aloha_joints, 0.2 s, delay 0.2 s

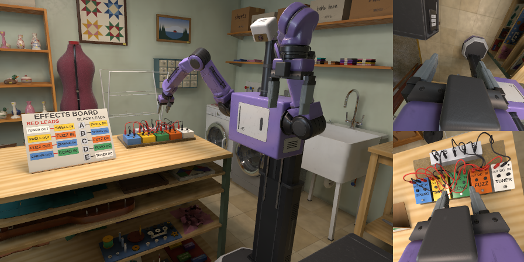R joints 146 4 -70 113 40 -27 13, 259 -704 1088, -2 -56 -83, -100 3 0, 51. L joints 170 -20 -47 93 59 -115 -6, 383 394 1304, 0 0 -100, 0 -100 0, 94. Torso joints 774. Base. Camera 947 855 1413, -50 -82 -26, -86 51 3
[2.963, -0.346, -0.814, 1.626, 1.035, -2.012, -0.112, 1.00, 2.542, 0.064, -1.223, 1.964, 0.699, -0.467, 0.226, 0.54, 0.774, 0.000, 0.000, 0.000]

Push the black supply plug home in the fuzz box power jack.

done
